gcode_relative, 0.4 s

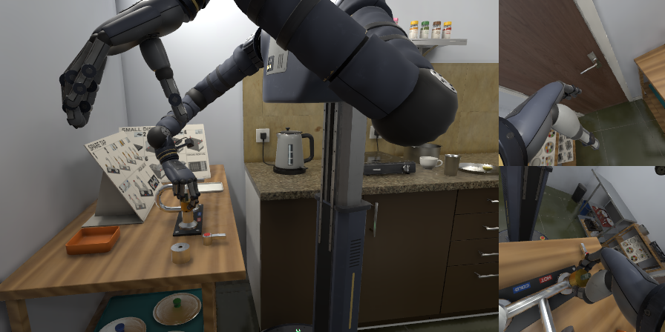R 369 -114 84, 1 0 -100, -46 89 -1, 29, tips 15 24 124, 24 68 126, 6 68 125, -10 42 56, -22 42 51. L 494 359 376, 0 0 -100, -100 0 0, 96, tips 15 12 123, 21 -106 124, 4 -106 125, -13 -107 122, -28 -104 102. Base. Camera 491 762 392, -34 -91 -22, -94 35 -1

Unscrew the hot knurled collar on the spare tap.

T1 G91 G1 X-0.7 Y0.7 Z0.3 A0.4 B0.4 C47.2 S14.1
